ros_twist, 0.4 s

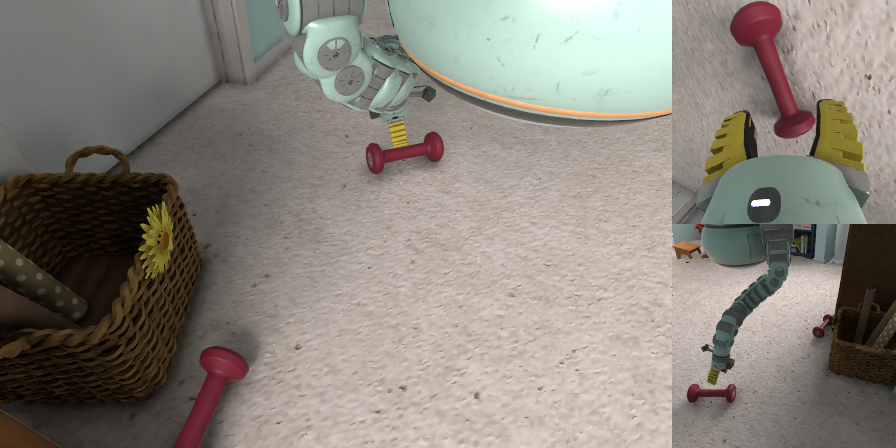R 215 -400 138, -14 -31 -94, -42 88 -23, 62. Camera 58 469 684, 24 -66 -71, -94 -34 0

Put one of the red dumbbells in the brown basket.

twist: {linear: {x: -0.014, y: -0.004, z: -0.081}, angular: {x: -0.40, y: -0.22, z: 0.38}}
gripper: {position: 0.061}
